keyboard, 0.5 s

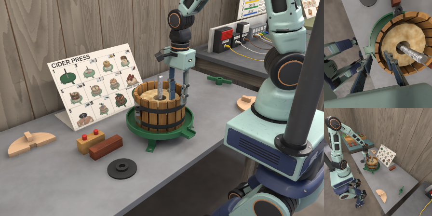R 62 472 926, 0 100 0, -71 0 70, 44. Base. Camera 671, 0 49 87, 100 -1 0

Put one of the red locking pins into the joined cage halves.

> a112 r34 s22 e1
